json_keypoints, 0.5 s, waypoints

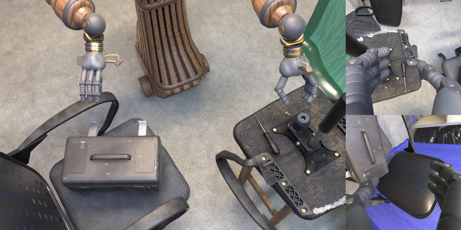R 530 -480 1007, 70 -38 -61, 56 -25 79, 93, tips 0 -56 145, 23 54 147, 0 54 147, -23 54 147. L 835 114 1025, 62 -10 -77, -21 -98 -4, 50, tips 0 34 145, 23 -33 147, 0 -33 147, -23 -33 147. Camera 1211 -435 2043, -43 14 -89, 40 91 -5
{"right": {"points": [446.4, -435.3, 1081.0, 498.2, -466.1, 962.9, 561.4, -494.5, 1051.9], "thumb": [0.0, -56.1, 145.4], "index": [23.0, 54.4, 146.9], "middle": [0.0, 54.4, 146.9], "ring": [-23.0, 54.4, 146.9]}, "left": {"points": [760.3, 125.8, 1118.2, 828.1, 80.0, 1023.8, 842.4, 148.0, 1026.8], "thumb": [0.0, 34.4, 144.9], "index": [23.0, -32.8, 146.7], "middle": [0.0, -32.8, 146.7], "ring": [-23.0, -32.8, 146.7]}}

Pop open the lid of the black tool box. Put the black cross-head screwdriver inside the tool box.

{"right": {"points": [447.7, -435.3, 989.0, 499.4, -465.9, 870.6, 563.0, -494.4, 960.1], "thumb": [0.0, -56.6, 145.4], "index": [23.0, 54.8, 146.9], "middle": [0.0, 54.8, 146.9], "ring": [-23.0, 54.8, 146.9]}, "left": {"points": [761.7, 125.2, 1026.2, 829.4, 79.3, 931.6, 843.8, 147.8, 934.7], "thumb": [0.0, 34.9, 145.0], "index": [23.0, -33.2, 146.8], "middle": [0.0, -33.2, 146.8], "ring": [-23.0, -33.2, 146.8]}}
